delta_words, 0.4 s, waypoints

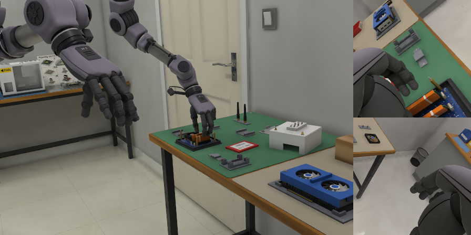R -146 172 693, 0 100 0, 85 0 -53, 96, tips 15 -12 123, 26 105 124, 5 106 125, -16 106 122, -40 102 103. L 63 418 1323, 0 100 0, -51 0 86, 41, tips 15 -19 125, 23 -76 125, 5 -75 125, -11 -40 66, -27 -38 60. Base. Camera 475, -2 26 96, 100 7 0

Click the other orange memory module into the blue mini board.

R right 0t500500500 L up 5 tipnear 1 open 1t500500500i500501500m500501500r500500499l500500500 B500500500
